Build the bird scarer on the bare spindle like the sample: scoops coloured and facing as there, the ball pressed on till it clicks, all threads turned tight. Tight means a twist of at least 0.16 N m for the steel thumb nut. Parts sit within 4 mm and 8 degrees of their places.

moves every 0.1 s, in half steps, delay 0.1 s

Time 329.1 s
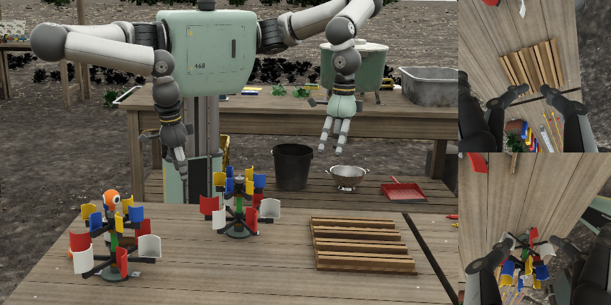C519 R462630591514599508472496596059t500455645i523603629m500531646r477602629e382540581 L577609586500600500546500589018t500518645i523398629m500483647r477399631e602516652

R424518486499532504500t500510500m500496500
R424518486499534504500t500511500m500497500
R426520483497534503500t500512500
R427520481496534501500t500501500
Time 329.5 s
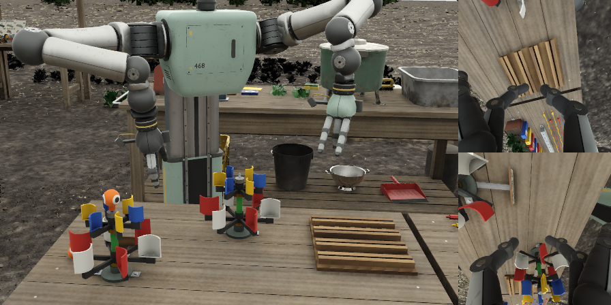C519 R445635588513599504497496600042t500465645i523603629m500525646r477602629e366544593 L576609586500600500546500589018t500518645i523398629m500483647r477399631e602516652

R428518478498534501500t500504499i500499501m500492498r500498502
R428518476499534502500t500503500i500500499m500500501r500501500
R432518475497532503500t500506500m500501501
R431518473496534501500i500501499m500503501
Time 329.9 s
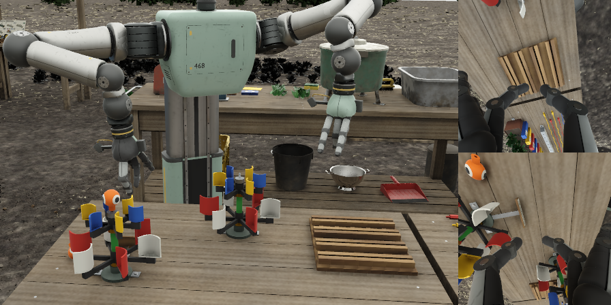C519 R430639582513599499523498597032t500470645i523602630m500520646r477602630e355547607 L576609586500600500546500589018t500518645i523398629m500483647r477399631e602516652

R432518471496534501500i500502498
R432518469498534501500
R434520468498532499500i500504497
R435522466496532499500
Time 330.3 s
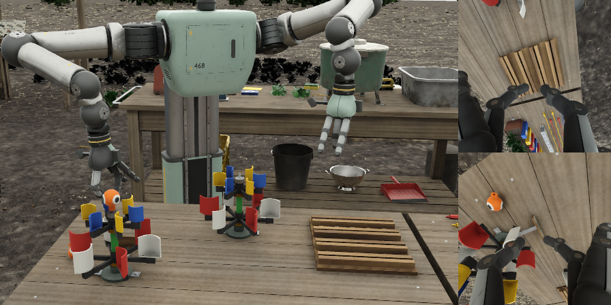C519 R414644575512599495547499588030t500475645i523600632m500522647r477601630e349549618 L576609586500600500546500589018t500518645i523398629m500483647r477399631e602516651

R436526467496532499500i500503497e494508527
R438528467498532499500i500501499e493508519
R444534469498528499500e497506509
R456542478498522499500
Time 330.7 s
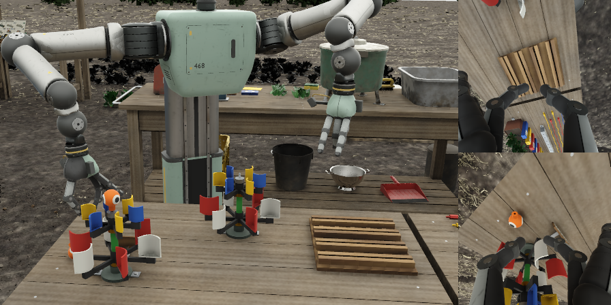C519 R400649567512599490566500575030t500475645i523603629m500522647r477601630e346550625 L576609586500600500546500589018t500518645i523398629m500483647r477399631e602516651

R466544483498516499500
R476540489498512499500
R484534495498508501500
R494524500498504501500
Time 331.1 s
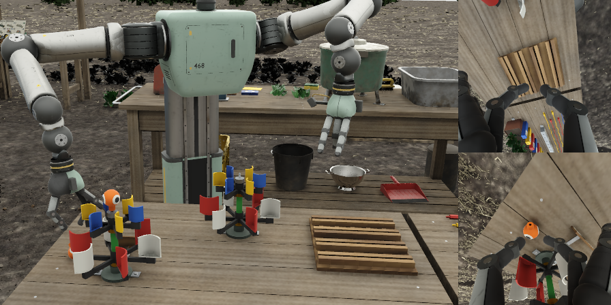C519 R392659562512599488576499565030t500475645i523603629m500522647r477601630e346551624 L576609586500600500546500589018t500518645i523398629m500483647r477399631e602516651

R499514502
R501506502
hold
hold
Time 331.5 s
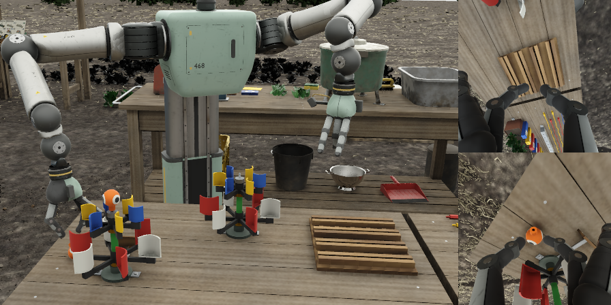C519 R391663562511598487577500564030t500475645i523603629m500522647r477601630e347551622 L576609586500600500546500589018t500518645i523398629m500483647r477399631e602516652

hold
hold
hold
R503496503
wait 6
R501508502
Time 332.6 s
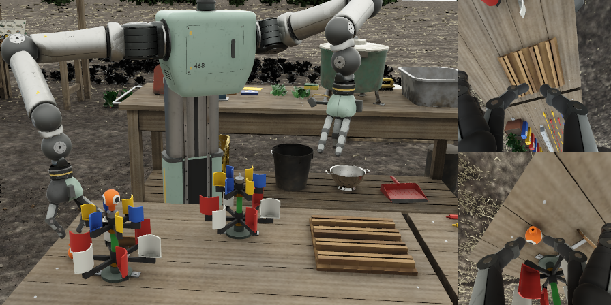C519 R391663562511598487577500564030t500475645i523603629m500522647r477601630e347551622 L576609586500600500546500589018t500518645i523398629m500483647r477399631e602516651

R501520498
R503528497
R505530496
R501526498
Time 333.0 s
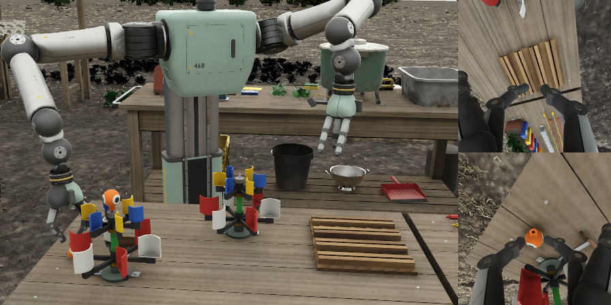C519 R392668561511598487577500564030t500475645i523603629m500522647r477601630e349551618 L576609586500600500546500589018t500518645i523398629m500483647r477399631e602516651

R502520499
R502514501
R503508503
R502502501
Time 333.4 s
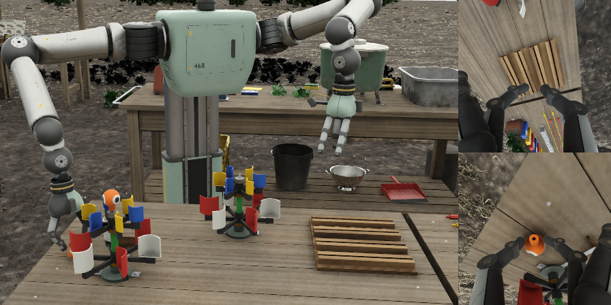C519 R392672560511598487577500564030t500475645i523603629m500522647r477601630e350551615 L576609586500600500546500589018t500518645i523398629m500483647r477399631e602516652

hold
hold
Rt500502500m500498500
Rt500505500m500494500
Rt500505500
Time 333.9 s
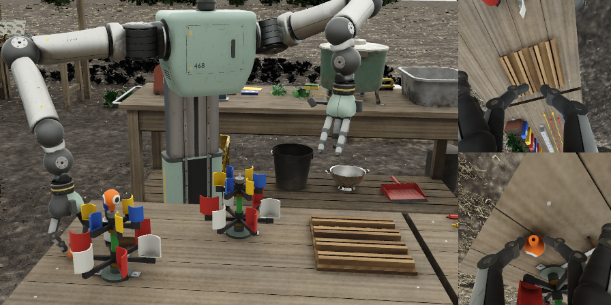C519 R392673560512598487577500564028t500476645i523603629m500522647r477601630e351552615 L576609586500600500546500589018t500518645i523398629m500483647r477399631e602516652

Rt500505500m500494500
Rt500505500m500494500
Rt500505500m500494500
Rt500505500m500494500
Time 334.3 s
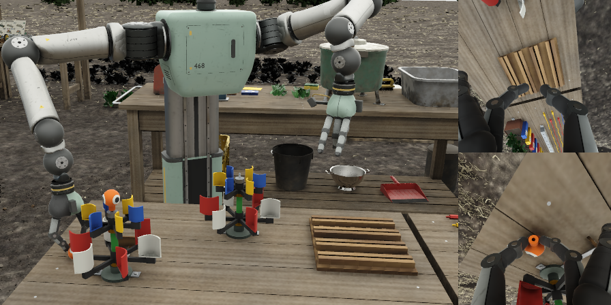C519 R392673560512598487577500564016t500481645i523603629m500515647r477601630e351552615 L576609586500600500546500589018t500518645i523398629m500483647r477399631e602516652

Rt500501500m500497500
Rt500504498i500499501m500493497r500501499
Rt500507497i500494505m500488494r500498502
Rt500509496m500485493r500494505
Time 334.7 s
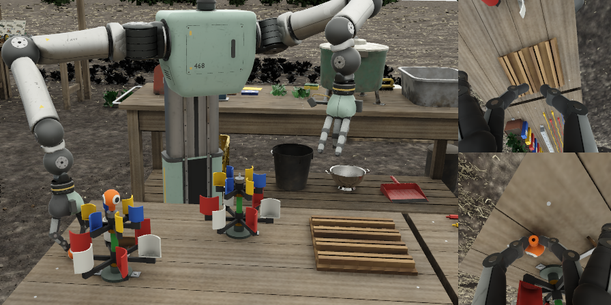C519 R392673560512598487577500564012t500483645i523602629m500512647r477601631e351551615 L576609586500600500546500589018t500518645i523398629m500483647r477399631e602516651

Rt500505498i500494505m500492496r500492506
Rt500505498i500494505r500492506
Ri500494505m500492497r500494504
Ri500493505r500493504
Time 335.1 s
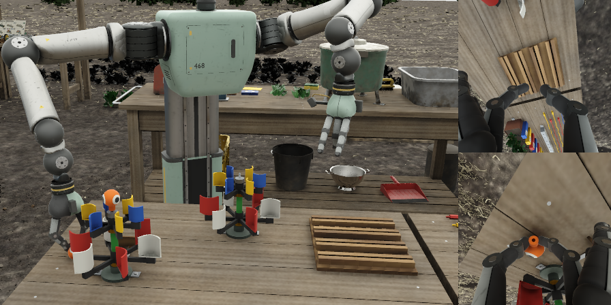C519 R392673560512598487577500564011t500484645i523594636m500512646r477592638e351552615 L576609586500600500546500589018t500518645i523398629m500483647r477399631e602516652

hold
Ri500498502r500494504
Ri500497502r500494504
hold
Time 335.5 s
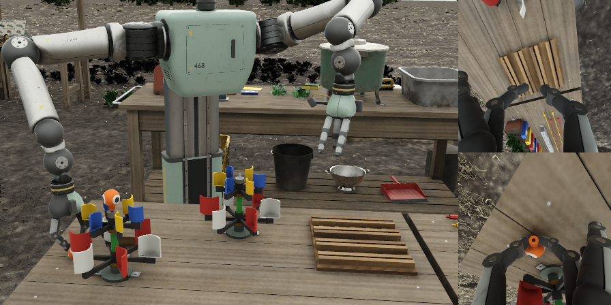C519 R392673560512598487577500564011t500484645i523591639m500512646r477586641e351552615 L576609586500600500546500589018t500518645i523398629m500483647r477399631e602516652

Ri500499500r500498501
hold
hold
R499482504
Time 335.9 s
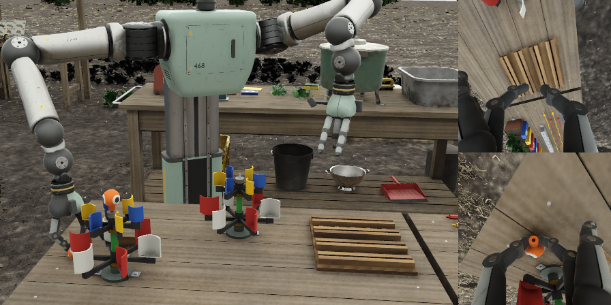C519 R392673560512598487577500564011t500484645i523585643m500512646r477583643e351552615 L576609586500600500546500589018t500518645i523398629m500483647r477399631e602516652

R498464507i500506496r500499500
R498444507
R499426504
R505400503500498500500t500506498i500504497m500491496r500498501
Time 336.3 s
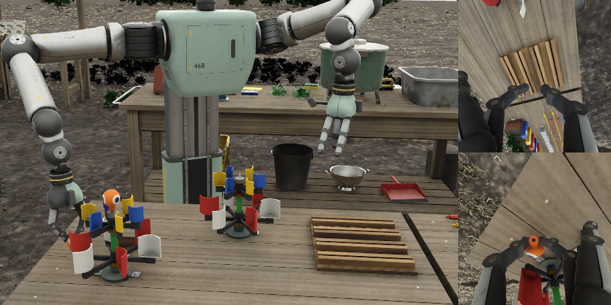C519 R391662561511598486577500564011t500484645i523587642m500512646r477582643e347550622 L576609586500600500546500589018t500518645i523398629m500483647r477399631e602516652

R510380499499496498500t500507497i500503498m500489495r500497501
R516372497500496494500t500508497m500487494
R525370494500492487500t500509497i500503498m500485494
R541380490498486480500t500510496m500483493r500499501
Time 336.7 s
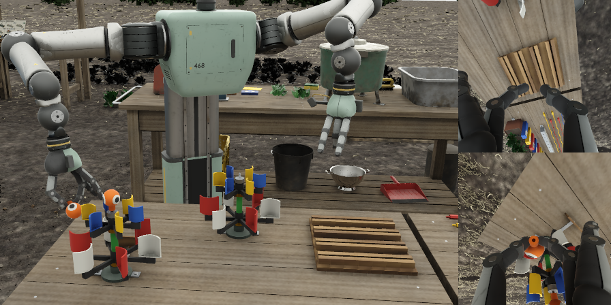C519 R394639561515598486575498566010t500484644i523586642m500512646r477579644e344550629 L576609586500600500546500589018t500518645i523398629m500483647r477399631e602516651

R560390484495480470500t500512495m500482491
R584414480490472461500r500499501
R602442479485468459500
R617456481484470467500m500482492
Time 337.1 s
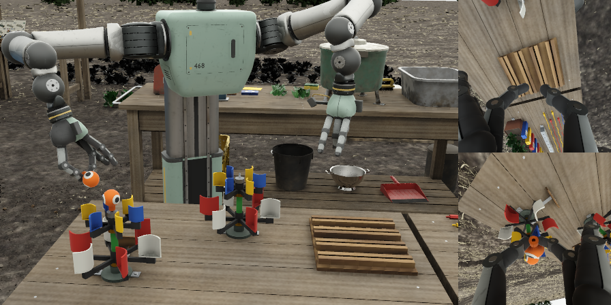C519 R408618557539591485561486578009t500484644i523586642m500511646r477578645e344549631 L576609586500600500546500589018t500518645i523398629m500483647r477399631e602516651

R626464487485474479500
R631472491487478491500
R632478495489482497500
R633482497491482497500t500509496m500485493
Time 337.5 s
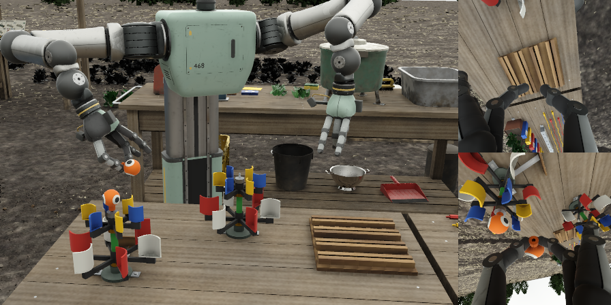C519 R439611553553584485542489590009t500484644i523586642m500511646r477578645e349547617 L576609586500600500546500589018t500518645i523398629m500483647r477399631e602516651

R630484494492480494500t500508497m500487494
R627486492493480492500t500507498m500489495r500499500e557486412
R627486490492480488500t500506498i500502499m500491496e561484419
R629488490491480486500t500507497m500488495
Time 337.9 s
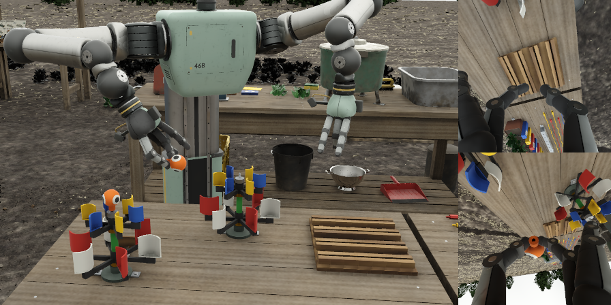C519 R467608551559580489527492596010t500484644i523587642m500512646r477577645e361543599 L576609586500600500546500589018t500518645i523398629m500483647r477399631e602516651

R627490490491480486500t500509497m500487494
R631492489491482486500t500510496m500485493r500501500
R631494489491482486500t500511496m500483492
R624500489491484484500m500482492e585506443
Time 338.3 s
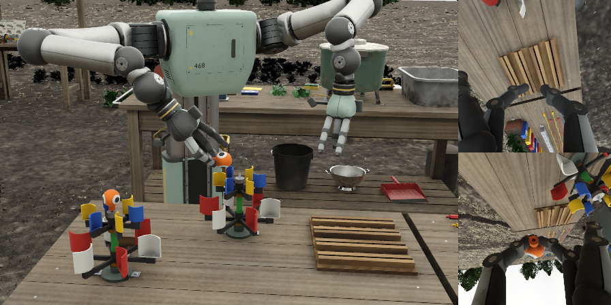C519 R495606549568573494513496599010t500484644i523588641m500512646r477578645e378544584 L577609586500600500546500589018t500518645i523398629m500483647r477399631e602516652

R612506491491486484500
R578514495493490490500
R543518497
R516512499499500496500
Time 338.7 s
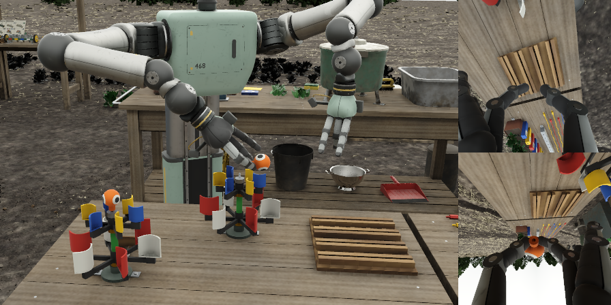C519 R513608547574568497505499600009t500484644i523588641m500511646r477578645e389545577 L577609586500600500546500589018t500518645i523398629m500483647r477399631e602516652

R501504502499500498500t500507497m500488495r500499500
Rt500504498m500492497
Rt500504499i500501499r500501499
Rr500502499
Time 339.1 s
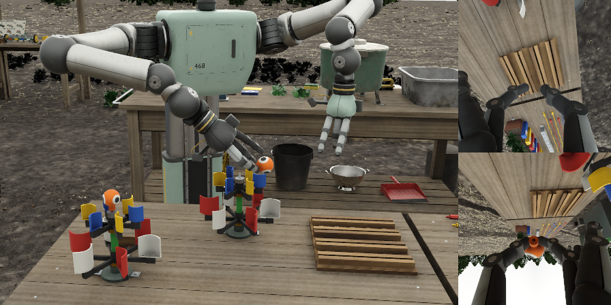C519 R514609547574567497504500600010t500484644i523588641m500512646r477577645e391547576 L576609586500600500546500589018t500518645i523398629m500483647r477399631e603516652

Rr500503499
Ri500499501m500493497
Rt500506498i500497502
R499498502i500498501
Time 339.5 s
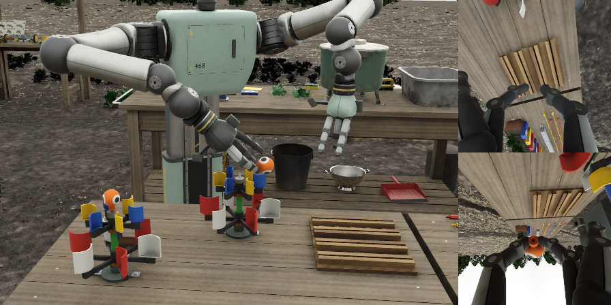C519 R514609547574567497504500600011t500483645i523589640m500512646r477580644e391547576 L577609586500600500546500589018t500518645i523398629m500483647r477399631e602516652

Ri500501499
Rt500505498i500501499m500492497
Ri500498501
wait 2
Ri500497501
hold
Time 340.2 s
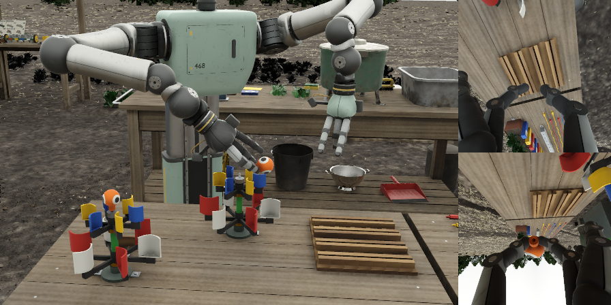C519 R514609547574567497505500600011t500484645i523584642m500512646r477580644e391547576 L577609586500600500546500589018t500518645i523398629m500483647r477399631e602516652

hold
Ri500497501 Lt500503502i500501502m500498501r500499499
Lt500516505i500508506m500484504r500506504
Lt500535505i500518513m500463504r500516511
Lt500549500i500524515m500455500r500523513
Lt500542497m500458496r500518509
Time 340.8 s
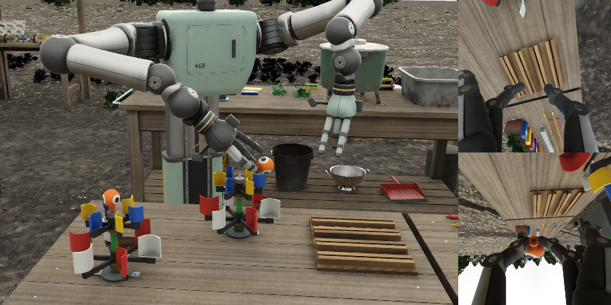C519 R514609547574567497505500600011t500484645i523581643m500512646r477580644e391547576 L577609586500600500546500589044t500530649i523406636m500469651r477407637e602516652

Lm500473495
Lt500517495i500506501r500504501
Li500504501
Lt500505498
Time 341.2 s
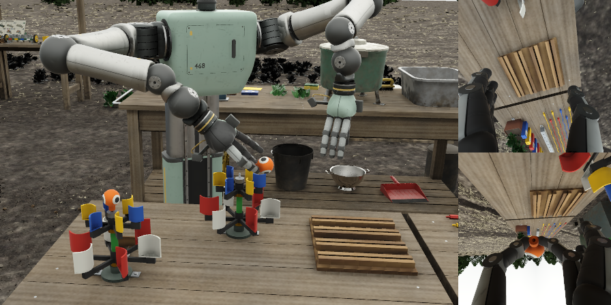C519 R514609547574567497504500600011t500484645i523580644m500512646r477580644e391547576 L577609586500600500546500589125t500570647i523423646m500428647r477425646e602516652

L493496496501498504500t500499499i500504501m500503500r500504500
L483494484502498514500t500495499i500507500m500507499r500507500
L465492467502498529500t500491499i500510500m500510499r500510500
L445486444505494544500t500490500i500511500m500510500r500510500
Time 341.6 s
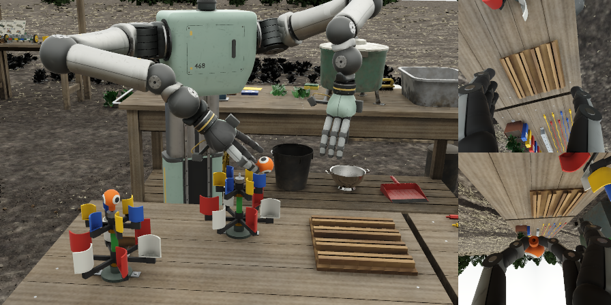C519 R514609547574567497505500600011t500484645i523580644m500512646r477580644e391547576 L575608584496600501545501589124t500572645i523429647m500430647r477430647e602517651

L430484427507490556500t500491500i500511500m500510500r500511500
L422484422509488562500t500492500i500511500m500510500r500511500
L418484418509488564500t500494500i500511500m500511500r500511500
R499498502 L417484421511486564500t500494500i500511500m500511500r500511500
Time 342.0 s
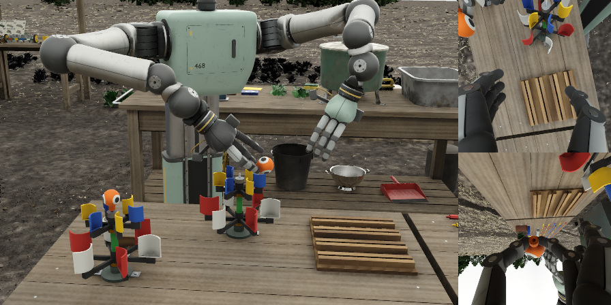C519 R514610547574567497505500600011t500484645i523580644m500512646r477580644e391547576 L560605569457590504536513592101t500561645i523443647m500443647r477443647e597526641

L418490423513484563500t500493500i500511500m500512500r500511500e425566425
L420498424512482561500t500492500i500512500m500512500r500511500
L435506438511484551500t500491500i500512500m500512500r500512500
L458516465507490531500t500491500i500505500m500505500r500505500
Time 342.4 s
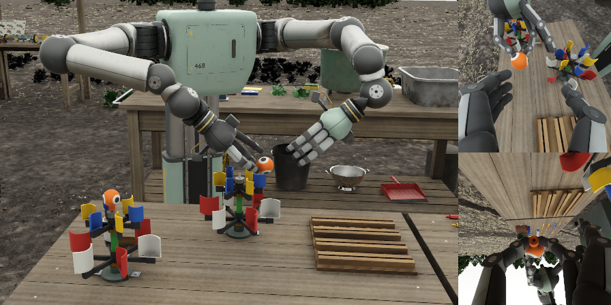C519 R514609547574567497505500600011t500484645i523580644m500512646r477580644e391547576 L542603551421561504518517597081t500555645i523456647m500456647r477455647e582540626

L481514487503496516500t500490500i500505500m500505500r500505500
L494508500t500490500i500503500m500503500r500504500
Lt500490500m500503500
L500498506500498500500t500500499i500502500r500502500
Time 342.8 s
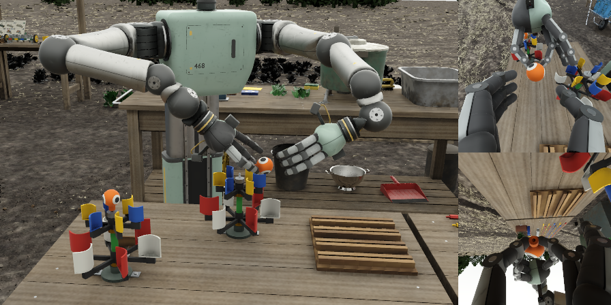C519 R514610547574567497504500600011t500484645i523580644m500512646r477580644e391547576 L535605545412548503512515598064t500545646i523463647m500463647r477463647e574548621

Lt500495499i500505499m500505499r500505499
Lt500498500i500501500m500501500r500501500
Lt500498500i500501500m500501500r500501500
Lt500492499i500502500m500503500r500502500
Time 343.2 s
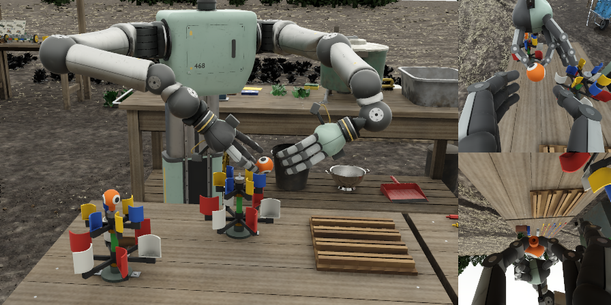C519 R514610547574567497505500600011t500484645i523580644m500512646r477580644e391547576 L535605545412548503511515598055t500540645i523467646m500467646r477467646e574548621

Lt500498500i500499500m500499500r500499500
hold
hold
hold
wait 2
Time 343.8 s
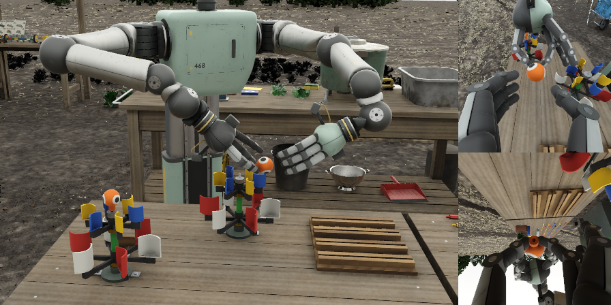C519 R514610547574567497504500600011t500484645i523580644m500512646r477580644e391547576 L535605545412548503511515598054t500537645i523466646m500465646r477466647e574548621

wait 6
L483502507502498501500
L469508507505498503500
L461510508505498503500
L459508509
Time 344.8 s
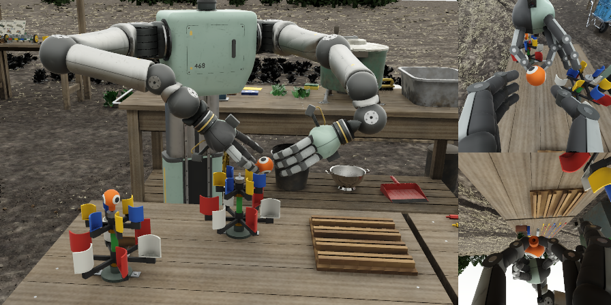C519 R514610547574567497505500600011t500484645i523580644m500512646r477580644e391547576 L530607545412547503510512599054t500537645i523466646m500465646r477466647e573550621

L461506508
L469506507t500498500i500502500m500502500r500502500
L480502508t500495500i500505500m500505500r500505500
L492500507
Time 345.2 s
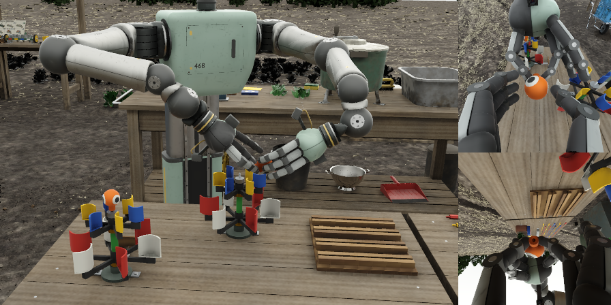C519 R514610547574567497504500600011t500484645i523580644m500512646r477580644e391547576 L524609545412547503510512599053t500536645i523466646m500466647r477466647e573552621

Lt500495500i500505500m500505500r500505500
L500498506t500495500i500505500m500505500r500505500
Lt500495500i500505500m500505500r500505500
Lt500499500i500505500m500505500r500505500
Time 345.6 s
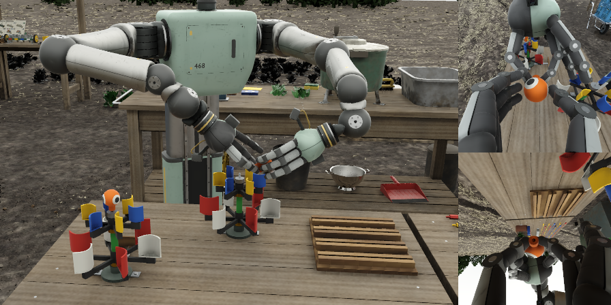C519 R514610547574567497505500600011t500484645i523580644m500512646r477580644e391547576 L523609546412547503510512599042t500531645i523472646m500472647r477472647e573552621

Lt500501500i500505500m500505500r500505500
Li500505500m500505500r500505500
Li500505500m500499500r500505500
Li500505500m500499500r500505500
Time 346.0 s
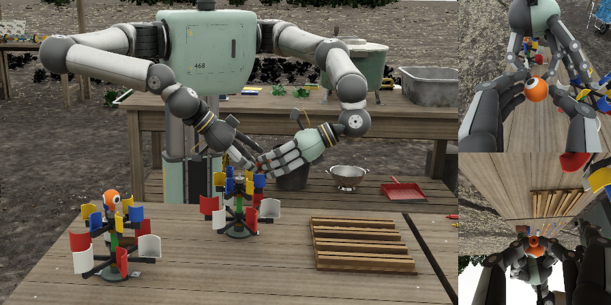C519 R514610547574567497505500600011t500484645i523580644m500512646r477580644e391547576 L523609546412547503510512599039t500532645i523478646m500476647r477478647e573552621

Li500505500r500505500
Li500505500r500505500
Li500505500r500505500
Li500505500r500505500
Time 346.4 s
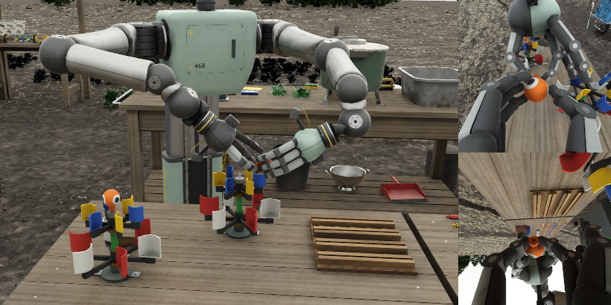C519 R514610547574567497505500600011t500484645i523580644m500512646r477580644e391547576 L523609546412547503510512599040t500532645i523483646m500475647r477483647e573552621

Li500505500r500505500
Li500505500r500501500
Li500505500
Li500505500
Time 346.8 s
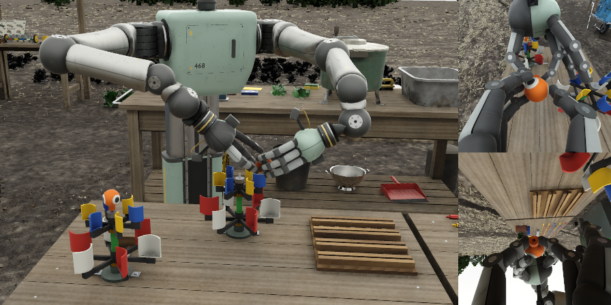C519 R514610547574567497504500600011t500484645i523580644m500512646r477580644e391547576 L523609545412547503510512599040t500532645i523489647m500475647r477486647e573552621

Li500505500
Li500505500
Lt500496499i500501499m500502499r500503499
Lt500492498i500501498m500504499r500505498
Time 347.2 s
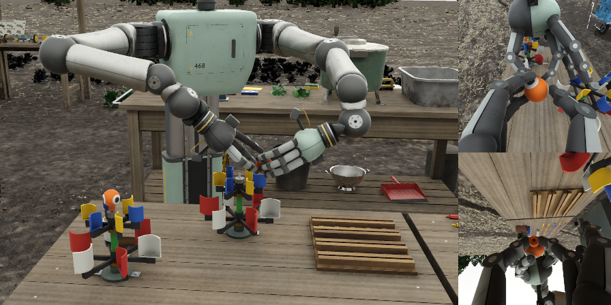C519 R514610547574567497505500600011t500484645i523580644m500512646r477580644e391547576 L523609545412547503510512599040t500532645i523493647m500475647r477485647e573552621

Lt500490498i500501498m500505499r500506498
Li500502499
Lt500493498
Rt500504499m500495498
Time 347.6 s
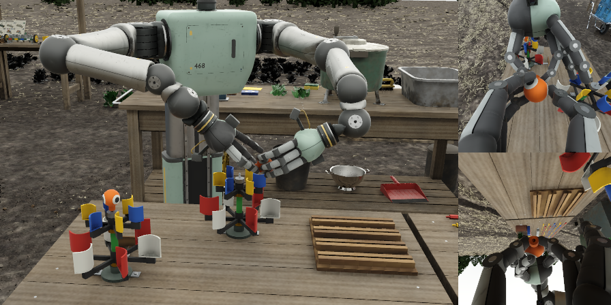C519 R514609547574567497505500600011t500484645i523580644m500512646r477580644e391547576 L523609546412547503510512599037t500530645i523493646m500476646r477486647e573552621

Rt500501499m500498499
Rt500499500m500501500
hold
Rt500499500m500501500
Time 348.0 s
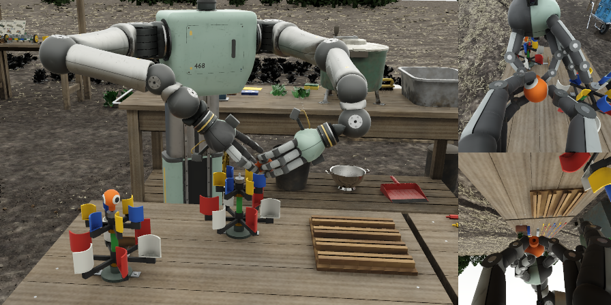C519 R514609547574567497505500600013t500483645i523580644m500513647r477580644e391547576 L523609546412547503510512599037t500530644i523493646m500476647r477487647e573552621

Rt500499500
Rt500496500m500503500
Rt500492500i500507496m500508500r500507496
Rt500492500i500512493m500509500r500514492
Ri500513492r500517489
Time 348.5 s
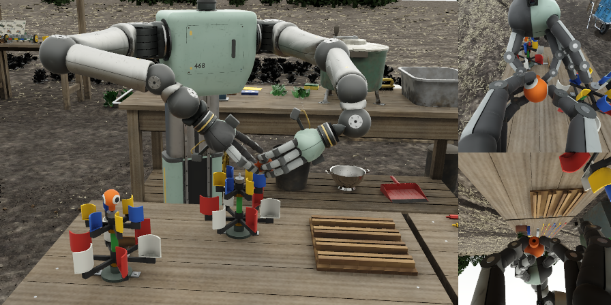C519 R514610547574567497505500600022t500478645i523583642m500518647r477583643e391547576 L523609546412547503510512599037t500530644i523493646m500476647r477487647e573552621

Rt500498500i500514491m500504500r500513491
Ri500511492m500502500r500510492
R499496502i500508494
R490486503i500505496r500504496
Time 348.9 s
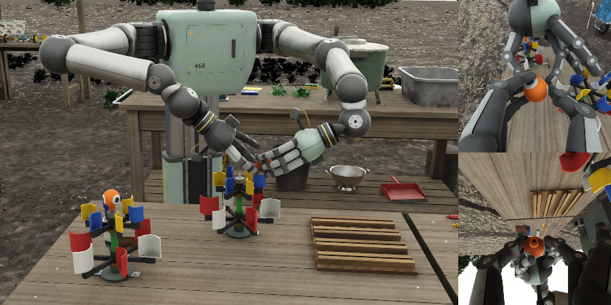C519 R514610547574567497505500600031t500474645i523598633m500523647r477598633e391547576 L523609546412547503510512599037t500530644i523493646m500476647r477487647e573552621

R480474504
R470462503
R464456505r500501499
R462450505
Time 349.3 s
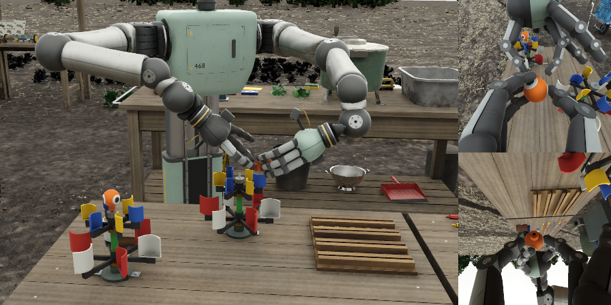C519 R510605547574567497505500600032t500474645i523603629m500524647r477602629e387545578 L523609545412547503510512599037t500530644i523493646m500476647r477487647e573552621

R458450505501500502500
R436468511501500516500 Lt500494499m500505498
R412486519502500533500
R396500523503498543500
